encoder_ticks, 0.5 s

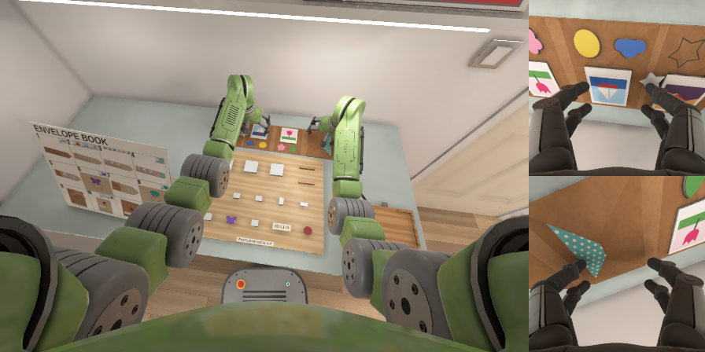R joints 6 19 19 73 152 103 79, 678 -244 34, 45 2 -89, 40 89 22, 86, tips 18 -51 147, 18 51 146, -18 51 146, -18 -51 147. L joints -12 42 14 44 155 99 64, 715 38 33, 26 -15 -95, 15 98 -11, 78, tips 18 47 147, 18 -47 147, -18 -47 147, -18 47 147. Torso joints 682. Base. Head 0 60. Camera 100 0 691, 50 0 -87, 0 -100 0
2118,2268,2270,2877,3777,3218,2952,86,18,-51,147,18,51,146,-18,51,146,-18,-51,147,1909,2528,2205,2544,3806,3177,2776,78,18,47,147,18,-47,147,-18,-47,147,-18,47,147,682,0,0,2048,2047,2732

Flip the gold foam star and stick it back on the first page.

2120,2266,2266,2877,3786,3209,2953,87,19,-52,147,18,52,146,-18,51,146,-18,-51,147,1917,2528,2203,2542,3810,3175,2769,35,18,24,147,18,-24,147,-18,-24,147,-18,24,147,682,0,0,2048,2048,2731
